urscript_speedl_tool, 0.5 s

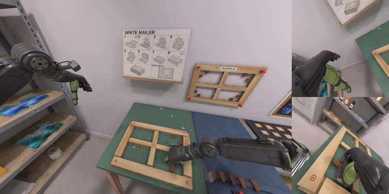R 140 577 235, -8 100 -1, -97 -7 24, 9, tips 18 30 107, 18 62 109, 6 45 63, -10 42 56, -22 42 50. L -308 252 405, 0 100 1, -5 1 -100, 96, tips 15 12 123, 21 -106 124, 4 -106 125, -13 -107 122, -28 -104 102. Base. Camera 589, 0 54 84, 100 0 0

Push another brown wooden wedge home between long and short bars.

speedl(in_tool([0.014, -0.001, 0.012, -0.01, 0.00, 0.00]), a=5) # right
rq_move(255) # right
set_thumb([0.000, 0.000, 0.000]) # right
set_index([0.000, 0.000, 0.000]) # right
set_middle([0.000, 0.000, 0.000]) # right
set_ring([0.000, 0.000, 0.000]) # right
set_little([0.000, 0.000, 0.000]) # right
speedl(in_tool([0.000, 0.000, 0.000, 0.00, 0.00, 0.00]), a=5) # left
rq_move(0) # left
set_thumb([0.000, 0.000, 0.000]) # left
set_index([0.000, 0.000, 0.000]) # left
set_middle([0.000, 0.000, 0.000]) # left
set_ring([0.000, 0.000, 0.000]) # left
set_little([0.000, 0.000, 0.000]) # left
set_base([0.000, 0.000, 0.000])
